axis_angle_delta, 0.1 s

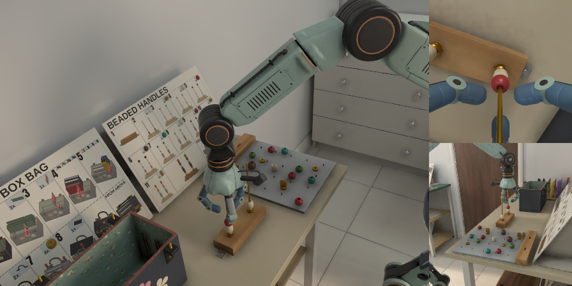R 529 241 909, -1 0 -100, 42 91 -1, 30, tips 0 -23 133, 20 11 133, -20 11 133. Base. Camera 232 906 1610, 35 -75 -56, -93 -36 -10

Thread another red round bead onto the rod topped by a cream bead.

gripper: 3.3; thumb: 0.0 -0.1 -0.1; index: 0.1 0.1 0.0; middle: -0.1 0.1 0.0
base: 0.0 0.0 0.0
